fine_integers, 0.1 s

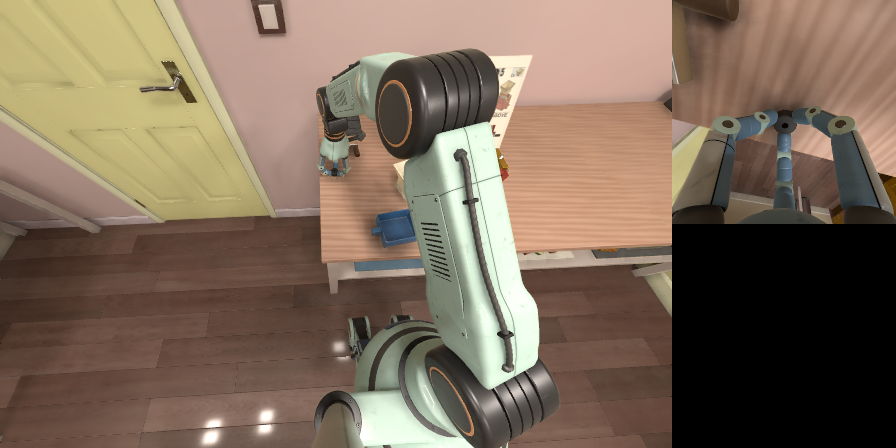R 553 184 19, 1 0 -100, -98 17 -1, 22, tips 0 -17 146, 17 10 146, -18 11 146. Base. Camera 36 207 620, 46 -2 -89, -5 -100 0
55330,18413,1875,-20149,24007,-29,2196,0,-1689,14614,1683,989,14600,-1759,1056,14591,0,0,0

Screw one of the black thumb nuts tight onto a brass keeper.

55280,18315,2975,-20075,24026,-76,696,0,-467,14028,146,107,13758,-239,72,13749,15,-10,0
